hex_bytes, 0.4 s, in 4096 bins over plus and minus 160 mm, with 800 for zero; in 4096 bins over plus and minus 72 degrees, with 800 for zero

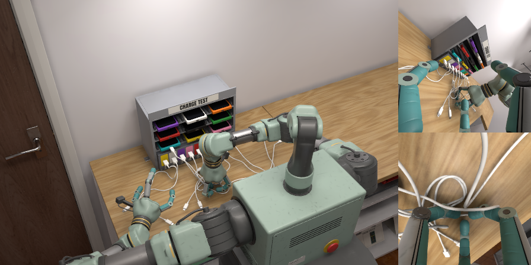R 10 1253 1100, 0 100 0, 45 0 -89, 17, tips 0 -17 132, 14 8 131, -14 8 132. L -187 1103 1002, 18 0 98, 0 -100 0, 110, tips 0 63 147, 55 -32 147, -55 -31 146. Base. Camera 1253, -2 66 75, 100 3 0

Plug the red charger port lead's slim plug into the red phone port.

800800800800800800EEA8008078118128068127EE80581580080080080080080039B800800800800800800800800800800800800
